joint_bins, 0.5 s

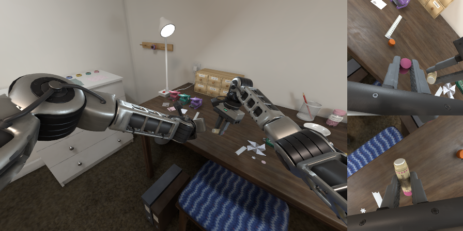R joints 67 19 -29 42 -130 103 -107, 598 -252 83, -3 25 -97, 91 41 8, 19. L joints 99 -7 -127 71 30 -34 -52, 606 -146 114, 76 -43 -49, -28 -89 35, 19. Torso joints 326. Camera 129 -8 470, 84 -8 -53, -9 -100 0

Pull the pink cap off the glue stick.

117 149 94 173 104 106 56 1 99 111 119 76 149 152 27 1 127
